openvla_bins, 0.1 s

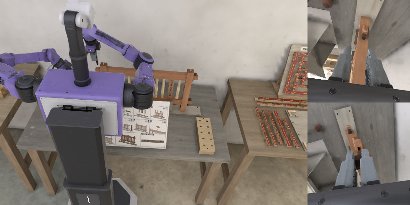R -354 -267 1487, -5 56 83, 9 -82 56, 13. L -493 -155 1588, 59 59 55, 4 -70 72, 28. Base. Camera 1276, 7 -72 -69

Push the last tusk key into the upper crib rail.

129 129 128 128 128 128 0 128 128 128 128 128 128 75 128 128 128
